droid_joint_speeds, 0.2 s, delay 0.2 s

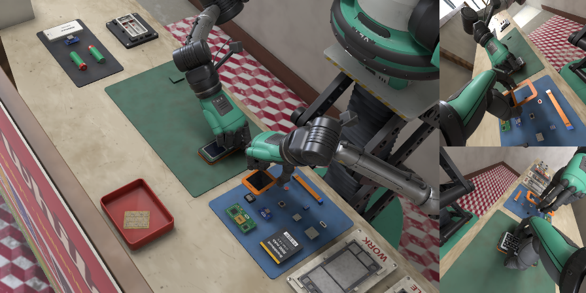R joints 44 39 -43 109 83 -84 -40, 401 -71 10, -13 -2 -99, -5 100 -1, 18, tips 17 23 107, 17 68 108, 7 43 71, -10 40 64, -22 39 58. L joints 49 43 -40 115 83 -81 -33, 426 79 69, -1 -1 -100, -8 100 -1, 45, tips 15 -16 124, 24 -76 125, 6 -76 125, -10 -43 57, -21 -41 52. Torso joints 219. Base. Camera 927 532 886, -42 -51 -75, -81 59 5

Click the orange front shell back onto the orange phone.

[0.00, 0.00, 0.00, 0.00, 0.00, 0.00, 0.00, 0.75, -0.003, -0.017, 0.000, -0.003, 0.019, 0.000, 0.000, 0.000, 0.000, 0.000, 0.000, 0.000, 0.000, 0.000, 0.000, 0.00, 0.00, 0.00, 0.00, 0.00, 0.00, 0.00, 0.68, 0.000, 0.000, 0.000, 0.000, 0.000, 0.000, 0.000, 0.000, 0.000, 0.000, 0.000, 0.000, 0.000, 0.000, 0.000, 0.000, 0.000, 0.000, 0.00]
